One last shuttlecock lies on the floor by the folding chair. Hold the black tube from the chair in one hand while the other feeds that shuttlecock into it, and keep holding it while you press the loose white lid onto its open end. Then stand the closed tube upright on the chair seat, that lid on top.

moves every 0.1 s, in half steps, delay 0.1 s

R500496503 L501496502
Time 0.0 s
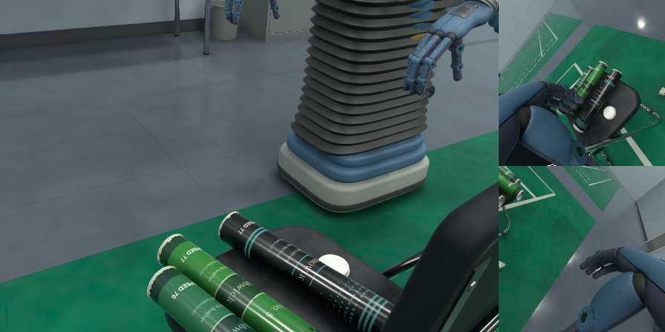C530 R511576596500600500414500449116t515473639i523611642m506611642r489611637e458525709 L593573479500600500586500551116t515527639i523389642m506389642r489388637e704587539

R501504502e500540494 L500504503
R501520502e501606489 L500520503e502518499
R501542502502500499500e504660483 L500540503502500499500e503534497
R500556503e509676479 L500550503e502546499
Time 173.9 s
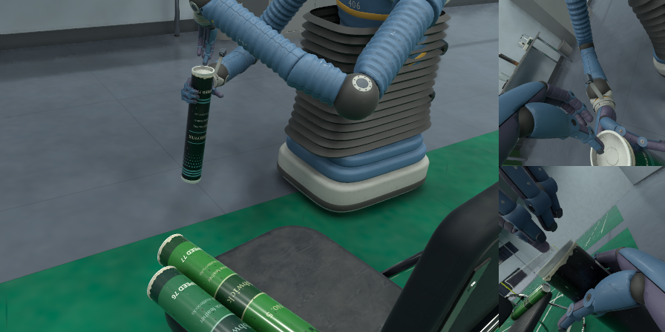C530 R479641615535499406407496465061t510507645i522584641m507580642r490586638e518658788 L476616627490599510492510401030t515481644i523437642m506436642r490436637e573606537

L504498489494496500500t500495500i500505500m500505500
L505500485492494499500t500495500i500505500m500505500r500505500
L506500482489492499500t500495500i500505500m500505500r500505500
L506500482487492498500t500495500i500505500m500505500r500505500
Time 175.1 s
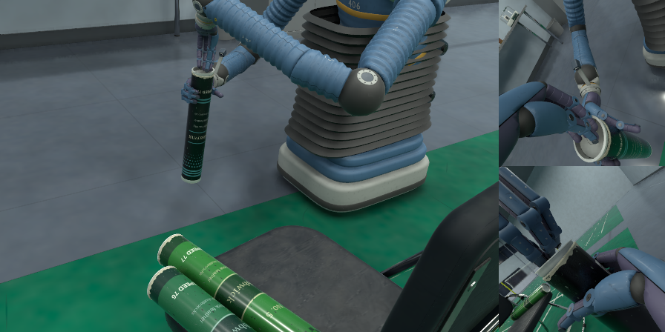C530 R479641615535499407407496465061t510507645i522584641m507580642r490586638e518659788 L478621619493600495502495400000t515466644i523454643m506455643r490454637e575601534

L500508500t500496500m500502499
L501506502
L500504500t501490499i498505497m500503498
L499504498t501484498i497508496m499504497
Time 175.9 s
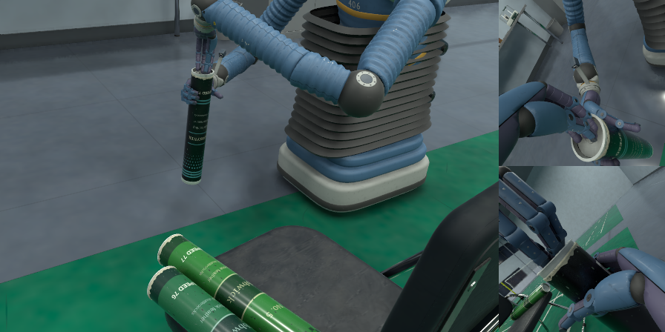C530 R479642615535499407407496465060t508507645i521584641m507580642r489586638e518659788 L477624619493600495502495400000t514463643i522456642m506455642r490454637e575602534

L494506500
hold
Rt503517501i500481498m500494498 L497506500
L497506500
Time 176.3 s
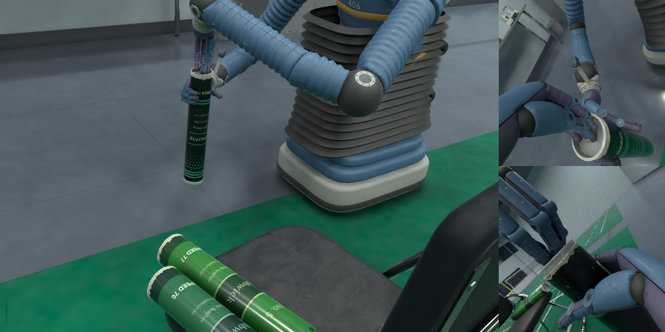C530 R479642615536498407407497465059t510509646i521585641m506581642r490586638e517659788 L476624619493600495502495400000t514463643i522456641m506455642r490454637e574602535

L497506500
hold
hold
L500502500t502485498m500504497
L500498500t502498501i500496500m501493500r499490502
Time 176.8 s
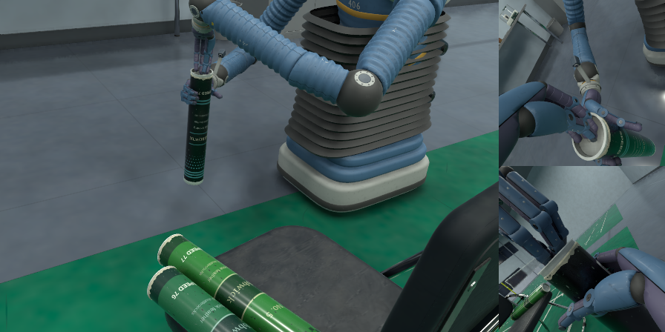C530 R479642615536498407407497464059t510509646i521584641m506580642r490586638e517658788 L476624619493600495502495400000t514463643i522456641m506455642r490454637e574602535

L502492499t501523501i504475502m501478502r499476502
L503484500t501538499i503464501m500466501r500464500
L504476502t500539497i500465500m500470500r500471499
L504474502500496500500t500537494i498471499m499482498r501481498
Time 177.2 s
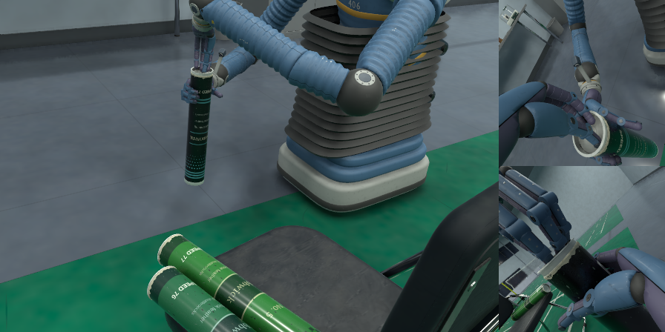C530 R479641615536498407407496465059t510508646i522584641m506580642r490586638e518659788 L476622619493600495502495400023t515475645i524439642m506435643r489432639e574601535

Rt501518501i499483498 L503474503501490502500t500542492i499467500m499478501r500493499
L501482502501486502500t500519495i500487500r500497500
L502490499503482500500t499498500i500502501m500497500
L502494499503480500500t499491502i501508501
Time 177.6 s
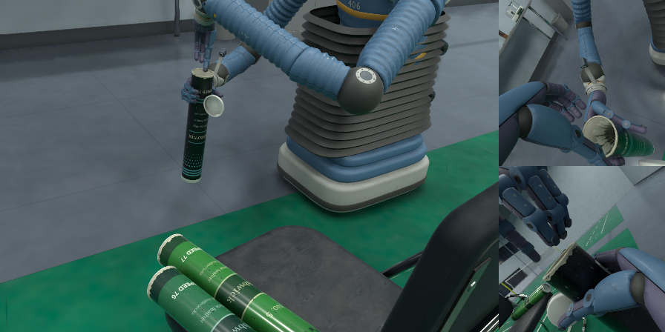C530 R479641615535499407407496465059t510508646i522584641m506580642r490585637e518659788 L476618619493600495508495400090t516513640i522405641m505412642r490413637e574600534

L502496499503478500500e513502494
L500496500503478500500
L500496500503478500500t500499500
L500498500503478500500
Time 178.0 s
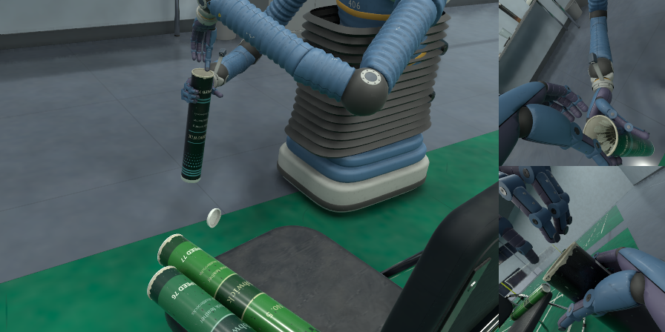C530 R479641615535499406407496465059t510508646i522584641m506580642r490585637e518658788 L476617619494600496524497403076t515504642i523413642m506413642r490412638e577600533

L500496500503478500500
L501494502501478502500
L503496500501480502500
L502496499504480502500
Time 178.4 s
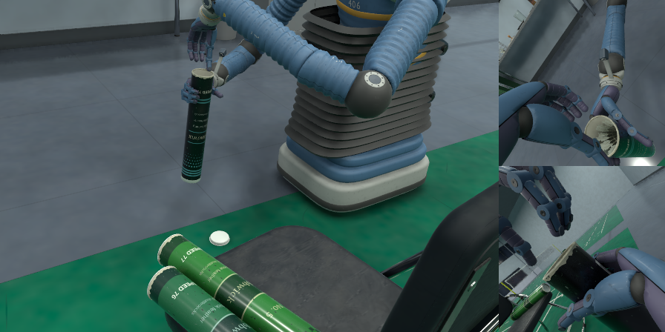C530 R479641615535499407407496465059t510508646i522584641m506580642r490585637e518658788 L476617619494600496540499408075t515503642i523413642m506413642r490412638e579601532

L500496500504478502500
L500496500503478500500
L500496500503478500500
L500496500503478500500
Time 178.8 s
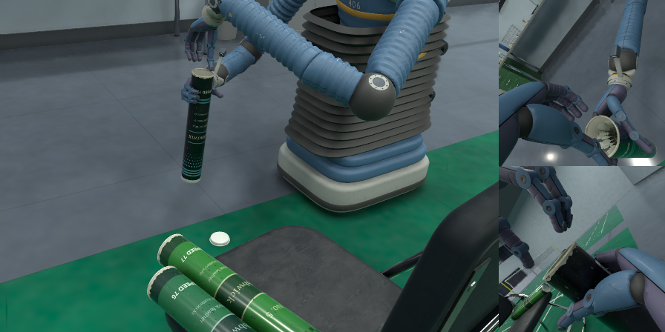C530 R479641615535499407407496465059t510508646i522584641m506580642r490585637e518658788 L475617619494600498554501416075t515503642i523413642m506413642r490412638e581603531

L501496502501478502500
L503496500501478502500
L502496499503478500500
L500496500503478500500
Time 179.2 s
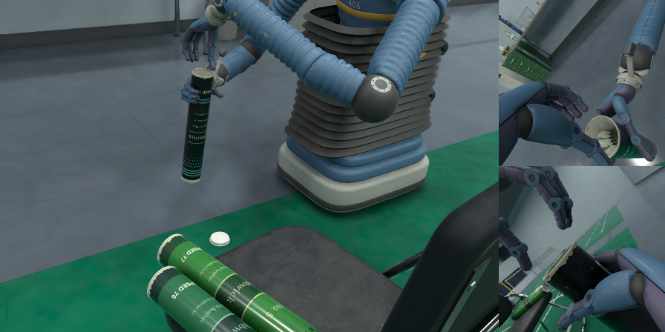C530 R479641615535499407407496465059t510508646i522584641m506580642r490585637e518658788 L475617619495600499567503426075t515503642i523413642m506413642r490412638e583604531

L500496500501478502500e504502499
L500496500501478502500
L500494500503478500500
L501496502503480500500
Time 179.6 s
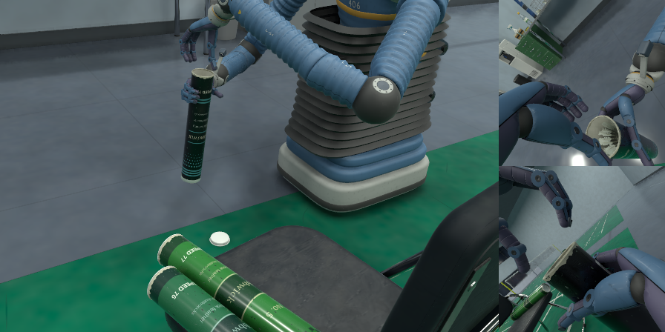C530 R479641615535499407407496465059t510508646i522584641m506580642r490585637e518658788 L475617619494600499579504438075t515503642i523413642m506413642r490412638e584604530

L503496500503480500500
L502496499503478500500
L500496500503478500500
L501496502501478502500
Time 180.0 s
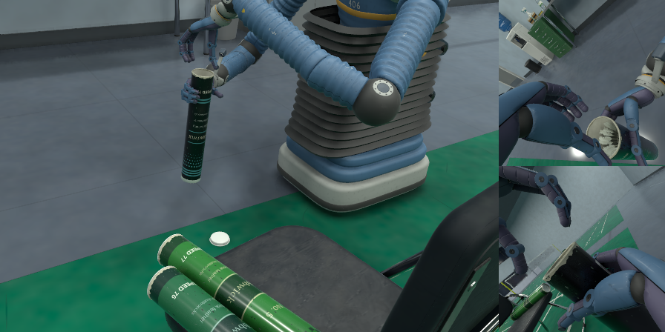C530 R479641615535499407407496465059t510508646i522584641m506580642r490585637e518658788 L475617619495600501587505452075t515503642i523413642m506413642r490412638e585606531

L501496502501478502500
L500496500501480502500
L500496500500486500500
L501496502500492500500
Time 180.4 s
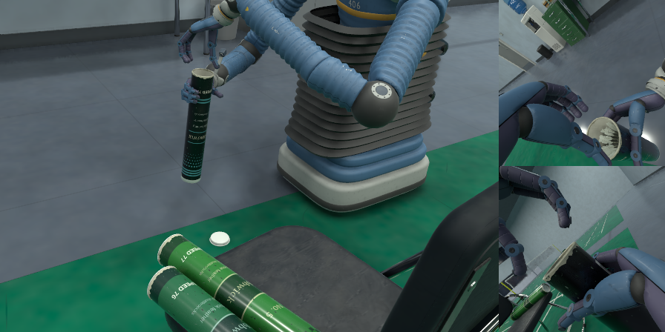C530 R479641615535499407407496465059t510508646i522584641m506580642r490585637e518658788 L475617619494600502594506466075t515503642i523413642m506413642r490412638e584608532

L503496500500496500500
hold
hold
hold
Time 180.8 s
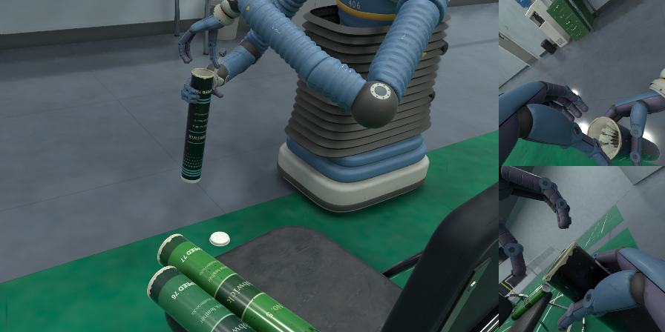C530 R479641615535499407407496465059t510508646i522584641m506580642r490585637e518658788 L475617619494600502595506470075t515503642i523413642m506413642r490412638e584608532

L511496485t500504499i500497500m500497500r500497500
L521496466t500506499i500495500m500495500r500495500
L536496440e561492464
L547502420502496499500e583488455
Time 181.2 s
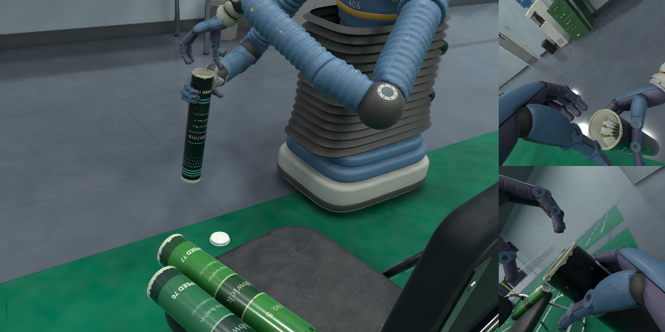C530 R479641615535499407407496465059t510508646i522584641m506580642r490585637e518658788 L478617615494600501595506470083t515507641i523409642m506409642r490408638e588608530

L552518408502492499500
L554534406502490499500
L554550409500488497500
L549558413499486498500
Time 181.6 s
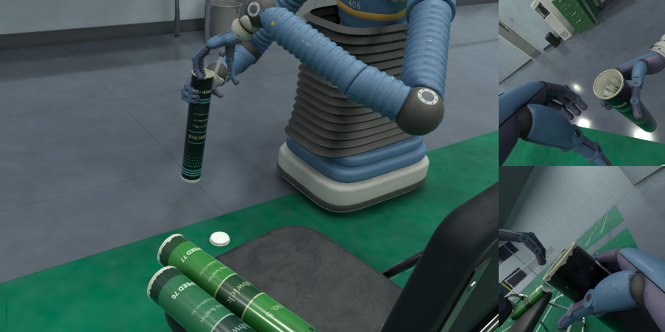C530 R479641615535499406407496465059t510508646i522584641m506580642r490585637e518658788 L489622595495600502597506476086t515509641i523408642m506408642r490407638e608606522

L543568427499486498500
L534580442500486497500e573512493
Rt502517501m500496499r499496500 L521594463500486497500e551524504
L510606484499486498500e531540518
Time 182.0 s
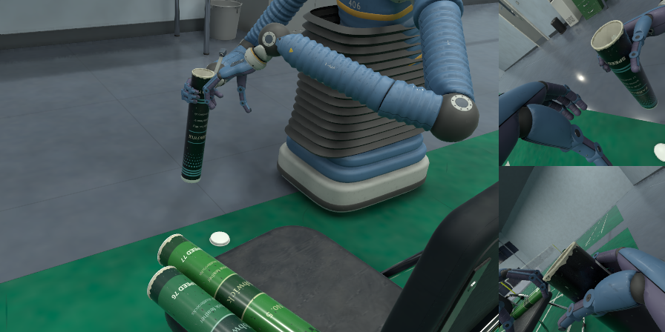C530 R480641615535499407407496465059t510508646i522584641m506580642r490585637e518658788 L497639580496600502599504486086t515509641i523408642m506408642r490407638e628608518

R500496503 L505612496499486498500e519550526
L501616502499486498500e513552528
L500620503499486498500
L498616501499486498500
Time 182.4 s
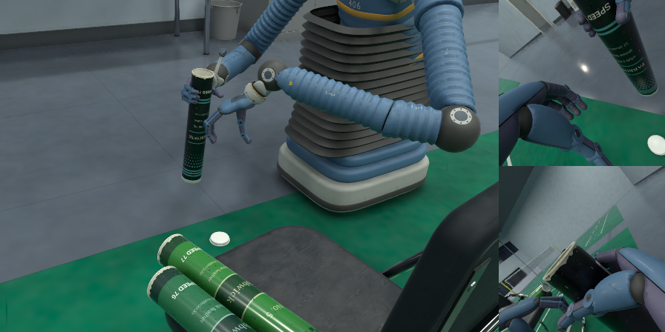C530 R480641615535499407407496465059t510507646i522584641m506580642r490585638e518658788 L498664579498600501600503497086t515509641i523408642m506408642r490407638e633617523

L501616502499488498500
L503616503499488498500e506554537
R502496499 L499616508500488500500e503554540
L499616511498488501500e498556544
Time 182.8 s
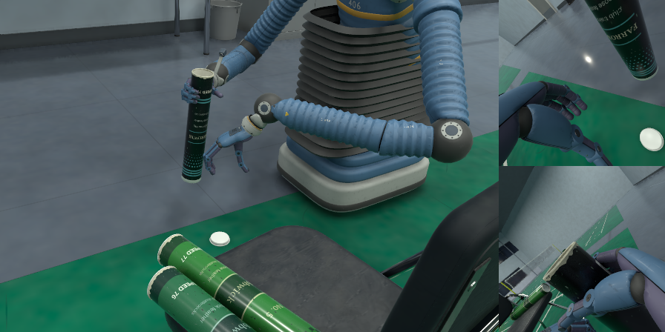C530 R479641615535499406407496465059t510507646i522584641m506580642r490585638e518658788 L498690580499600501600501506086t515509641i523408642m506408642r490407638e635629530

L499616517497490500500e496556548
L497614521499492498500e492556552
L495614522500492500500e490556553
R501498502 L497614524498492501500e490556556
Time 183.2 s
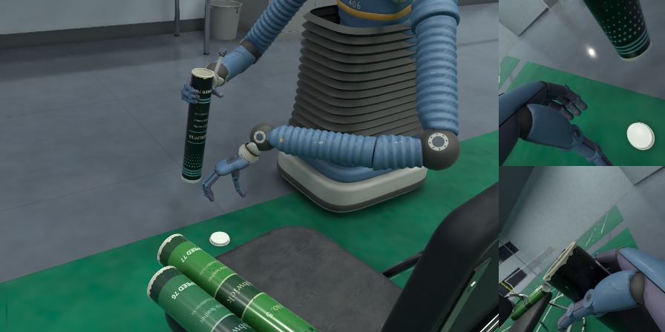C530 R479641615535499406407496465059t510507646i522584641m506580642r490585638e518658788 L497715583500600501599500513086t515509641i523408642m506408642r490407638e635640540

L497610524498494501500e487554556
L495598522498494501500e486546554
L497576515e490536543
L499548511500498500500
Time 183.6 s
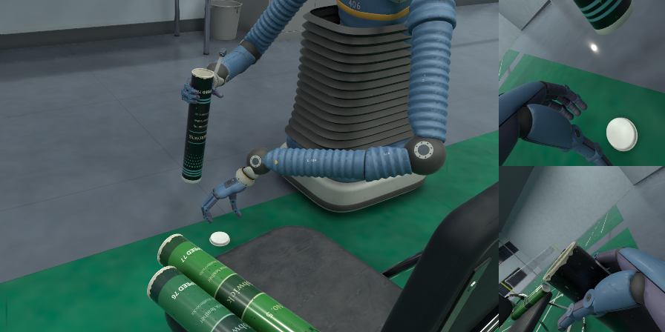C530 R479641615535499406407496465059t510507646i522584641m506580642r490585638e518658788 L497739588500600501598500518086t515509641i523408642m506408642r490407638e632651551

L500520506500498500500
Rt501517501
hold
hold
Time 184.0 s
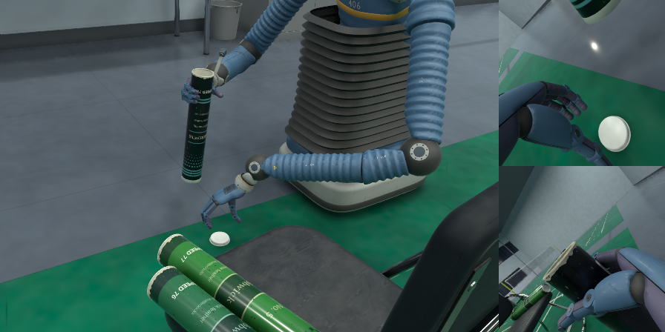C530 R479641615535499406407496465060t510507646i522584641m506580642r490585638e518658788 L497743589500600500598500519086t515509641i523408642m506408642r490407638e631654555

L498508501
L494520502
L490534506
L487542509498500501500
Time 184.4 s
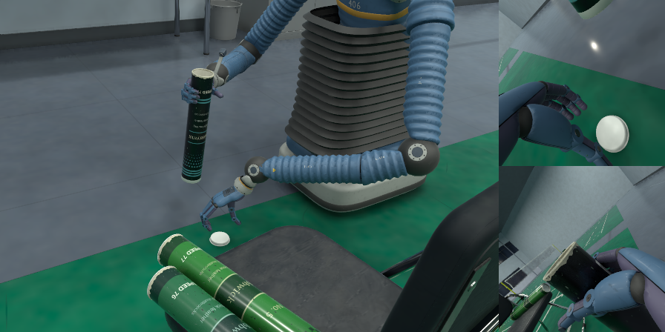C530 R479641615535499406407496465060t509507646i522584641m506580642r490585638e518658788 L496747589500600500598500519086t515509641i523408642m506408642r490407638e631655556

L490542506
L493536504
L496528501
L498522501e487504509
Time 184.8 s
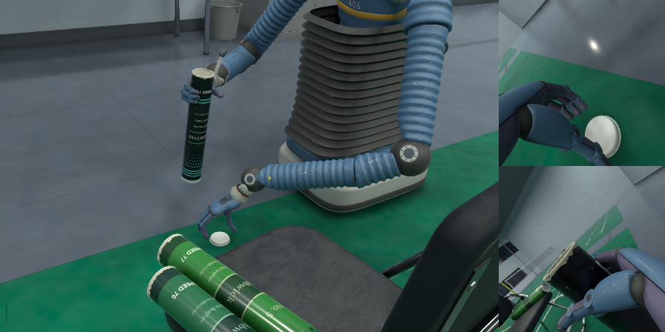C530 R480641615535499407407496465060t509507646i522584641m506580642r490585638e518659788 L494756590500600500598500519086t515509641i523408642m506408642r490407638e627658561

L500518500
L500516500
L501514502
L500506500
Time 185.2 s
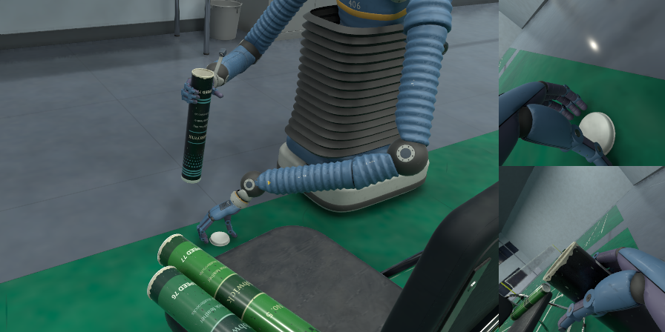C530 R479641615535499406407496465060t509507646i522584641m506580642r490585638e518658788 L494761590500600500598500519086t515509641i523408642m506408642r490407638e626659563

hold
L500498500
L500498500
hold
Lt500498500i500503500m500502500r500502500
Lt500494501i500506500m500505500r500505500
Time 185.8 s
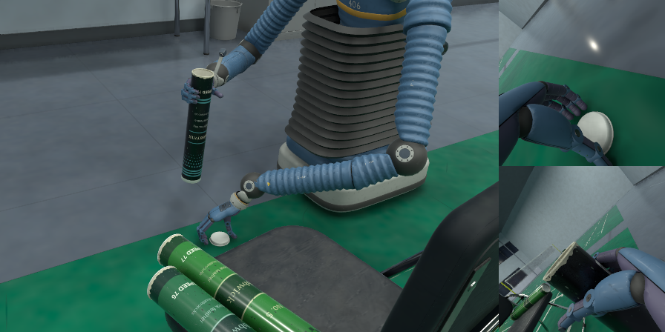C530 R479641615535499406407496465060t509507646i522584641m506580642r490585638e518658788 L493762590500600500598500519086t515509641i523408642m506408642r490407638e626660564

Lt500491501i500509500m500508500r500508500
Lt500490502i500510500m500510500r500510500
Lt500495501i500505501m500505501r500505500
Lt500496500i500505500m500505500r500505500
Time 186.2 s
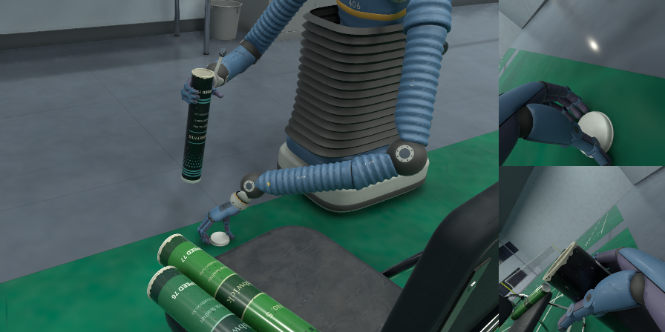C530 R479641615535499406407496465060t509507646i522584641m506580642r490585638e518658788 L493762590500600500598500519067t515499643i523417642m506416642r490416638e626660564

Lt500497501i499501500m501500500r500505500
Lt500492501i499504499m500501499
Lt500488502i499507499m500503499
Lt500487502i500508499
